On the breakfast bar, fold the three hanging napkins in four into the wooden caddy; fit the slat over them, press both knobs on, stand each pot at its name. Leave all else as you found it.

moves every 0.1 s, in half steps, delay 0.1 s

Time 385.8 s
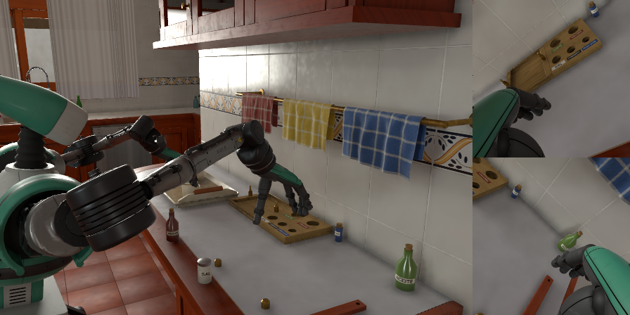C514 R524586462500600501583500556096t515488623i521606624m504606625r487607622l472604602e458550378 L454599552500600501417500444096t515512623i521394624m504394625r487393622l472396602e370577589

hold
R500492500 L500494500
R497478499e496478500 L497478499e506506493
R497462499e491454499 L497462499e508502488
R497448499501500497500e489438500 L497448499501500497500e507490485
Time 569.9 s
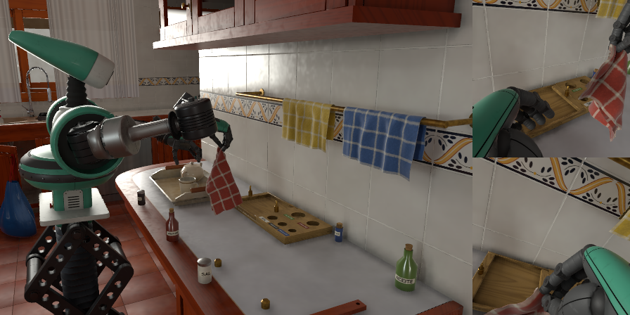C514 R486576607511595529595482524000t515547622i523556626m504554626r488548622l473550609e475537503 L450599645526570433403517481073t515497624i521410625m504410625r488409621l473408608e332556677

hold
hold
hold
hold
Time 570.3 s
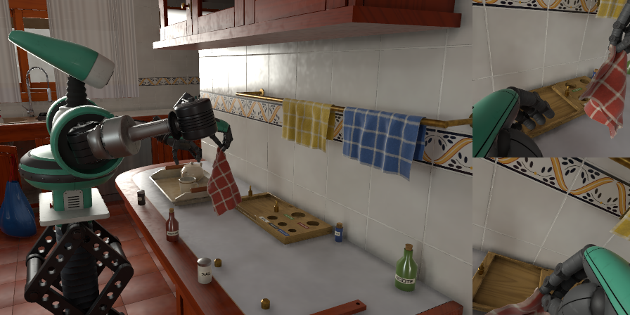C514 R486576607511595529595482524000t515547622i523556626m504554626r488548622l473550609e475537503 L450599645526570433403517481073t515497624i521410625m504410625r488409621l473408608e332556677

hold
hold
hold
hold
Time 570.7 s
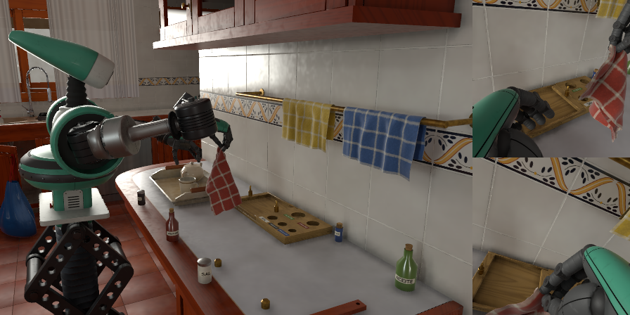C514 R486576607511595529595482524000t515547622i523556626m504554626r488548622l473550609e475537503 L450599645526570433403517481073t515497624i521410625m504410625r488409621l473408608e332556677

hold
hold
hold
hold
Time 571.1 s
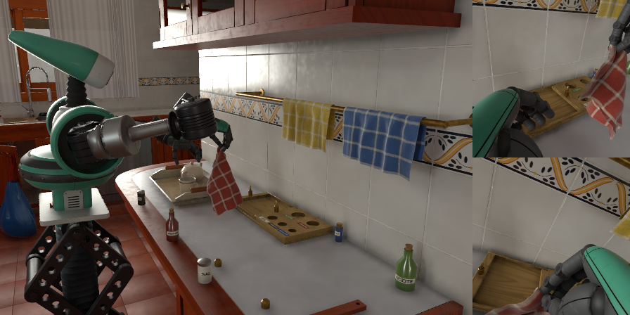C514 R486576607511595529595482524000t515547622i523556626m504554626r488548622l473550609e475537503 L450599645526570433403517481073t515497624i521410625m504410625r488409621l473408608e332556677

hold
L503498503496500501500t500498500i500501500m500501500r500501500l499500500
L510496505489498504500t500497500i500504500m500503500r500503500l500503501
L519496506477494506500t500495500i500505500m500505500r500505500l500503501
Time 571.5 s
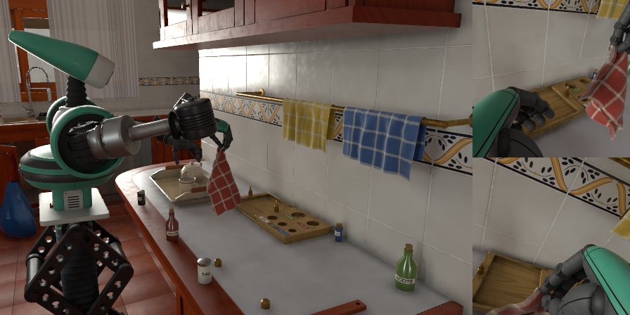C514 R486576607511595529595482524000t515547622i523556626m504554626r488548622l473550609e475537503 L451599645525569432403516481072t515497624i521410625m504410625r488410621l472409609e332556677

L527496505469492509500t500491500i500505500m500502500r500507500l500504500
L533498503467492508500t500498500m500502500r500502500l500499500
L537498497468492506500t500496500i500506500m500505500r500505500l500503499
L537500490469490503500t500496500r500505500l499505499
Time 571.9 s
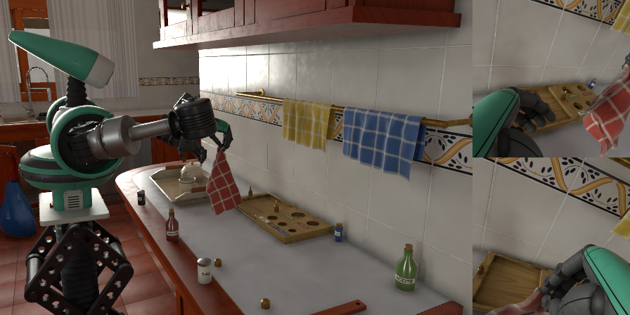C514 R486576607511595529595482524000t515547622i523556626m504554626r488548622l473550609e475537503 L457598645525554420404506473061t515490624i521416625m504414625r488415621l473415610e338558678

L537500486470490500500t500493500i500505500m500507500r500507500l500508499
L539502483472490500500i500505500r500505500l500502499
L541504478473490497500t500494500i500507500m500507500r500507500l500503500
L545508466476490494500t500491500i500505500m500510500r500505500l500505500e528548496
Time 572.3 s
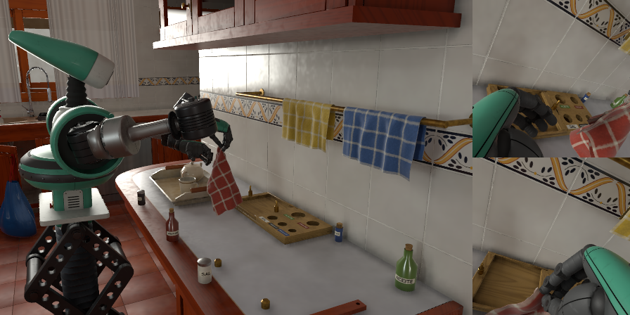C514 R486576607511595529595482524000t515547622i523556626m504554626r488548622l473550609e475537503 L465598642531537412406498466047t515484624i521423625m504421625r488422621l473421609e345562679

L546510457478490491500t500491500i500505500m500507500r500505500e531562491
L538510460484492491500t499496500i500504500m500505500r500505500l500504500e526558488
L526508471491494493500t499497500i500504500m500503500r500505500l500504500e517544489
L512504485t500497499i500501500m500501500e508526493
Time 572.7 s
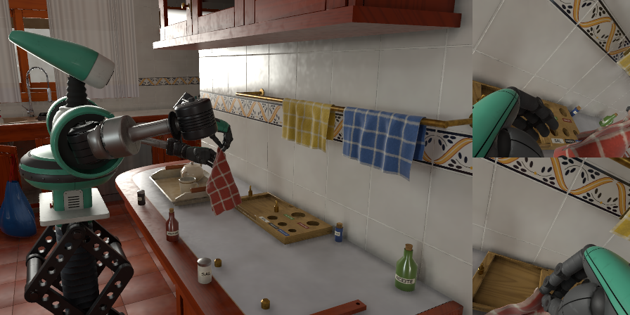C514 R486576607511595529595482524000t515547622i523556626m504554626r488548622l473550609e475537503 L474599634537523410408499461032t515476624i521429625m504430625r488429621l473427609e351573678

L504500494497498499500t501488497i500505499m500503499e503510497
Lt500499500i500501500m500501500
Lt500497500i500502500m500501500
Lt500493498i500505499m500503499
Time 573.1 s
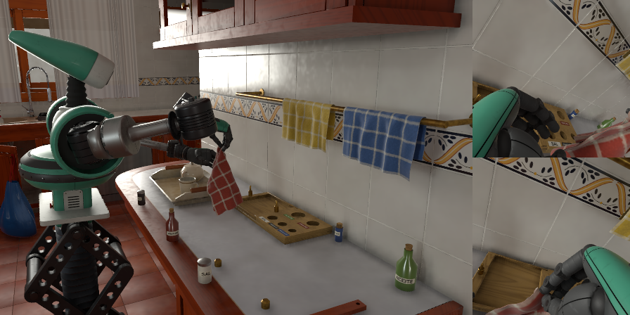C514 R486576608511595529595482524000t515547622i523556626m504554626r488548622l473550609e475537503 L475600633539521410408499460023t515470623i521432625m504432625r488432621l473429609e352576677

Lt500503501i500500501m500500501
hold
Li500497501m500498501
hold
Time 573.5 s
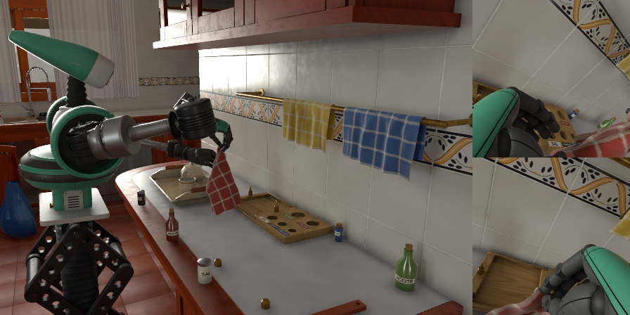C514 R486576607511595529595482524000t515547622i523556626m504554626r488548622l473550609e475537503 L475600633539521410408499460025t515472624i521433626m504432626r488432621l473429609e352576677

hold
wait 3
L500500496
L503502490t500499500i500501500m500501500r500501500l500501500
L504504483
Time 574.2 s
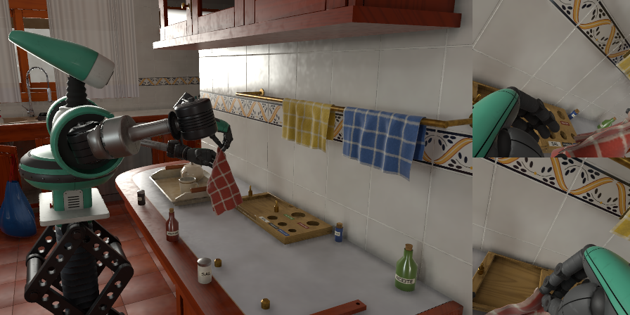C514 R486576607511595529595482524000t515547622i523556626m504554626r488548622l473550609e475537503 L475600632539521410408499460027t515474625i521432626m504432626r488432621l473429609e352576677

L508504476t500498500r500501500l500502500e509512497
L509504473t500499500i500501500m500501500e511514496
L509504473t500499500r500501500e511512496
L508502480i500501500m500501500e509508497
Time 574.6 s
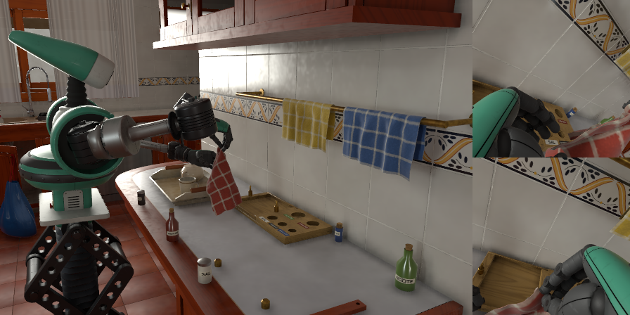C514 R486576607511595529595482524000t515547622i523556626m504554626r488548622l473550609e475537503 L477601628538521410408499460024t515472625i521433626m504433625r488433621l473431609e354579676

L504502488e506506498
Le502504499
L499500498
hold
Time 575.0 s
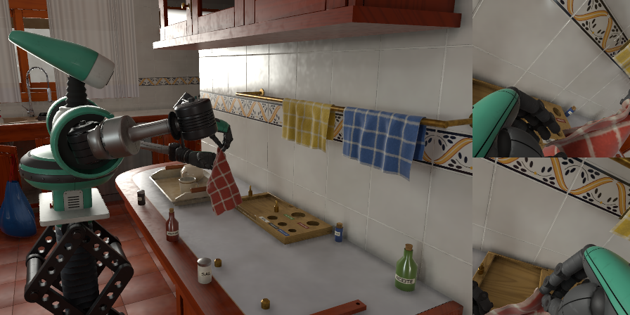C514 R486576607510595529595482524000t515547622i523556626m504554626r488548622l473550609e475538503 L478601625539521410408499460023t515472625i521434626m504434625r488434621l473431609e356580676

L500498500
Lt500497500i500503500m500503500r500502500l500503500
Lt500495500i500506500m500505500r500504500l500505500
Lt500495500m500505500r500504500l500505500
Lt500495500i500506500m500505500r500504500l500505500
